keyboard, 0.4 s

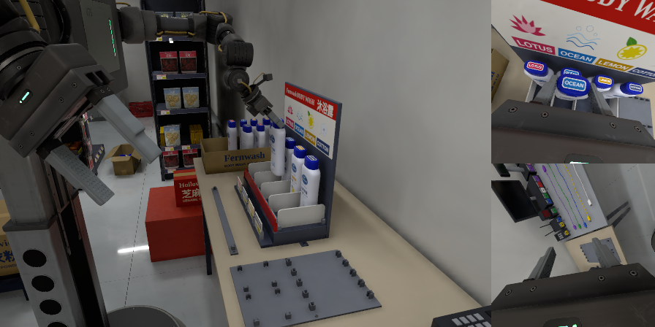R -130 133 306, 64 77 -8, -76 64 10, 70. L 107 290 1090, 67 73 15, 22 0 -98, 57. Base. Camera 607, -1 38 93, 100 1 0

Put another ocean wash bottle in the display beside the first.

L> f6 w1 x9
